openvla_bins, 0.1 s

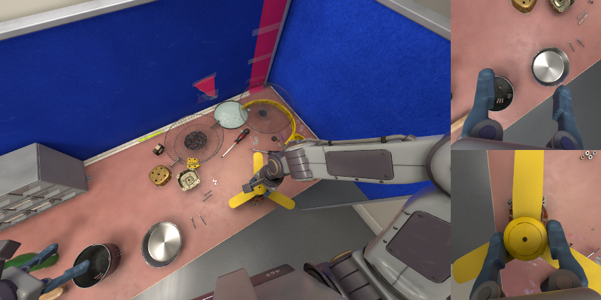R 121 130 542, -15 54 83, -69 -66 30, 49. L -350 241 339, 11 0 99, 93 36 -10, 72. Base. Head -17 66. Camera 715, 0 -41 -91

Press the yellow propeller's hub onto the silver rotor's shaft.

129 128 129 121 123 130 140 128 128 128 128 128 128 255 128 128 128 128 128
